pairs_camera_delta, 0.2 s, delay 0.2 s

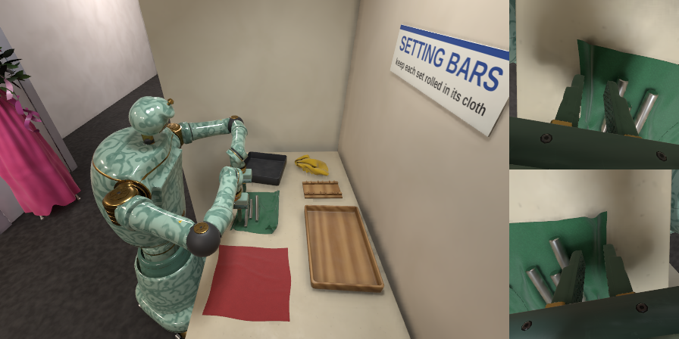R -77 201 1038, 5 82 57, -100 0 8, 23. L -64 108 1173, 5 82 57, 100 -1 -6, 24. Base. Camera 786, -5 -82 -57

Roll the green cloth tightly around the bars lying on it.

R: position x=+2 y=+10 z=+7 rotation rx=+0.0 ry=+0.1 rz=+0.0 | L: position x=+2 y=+10 z=+7 | base forward=+0 left=+0 turn_left=+0.0
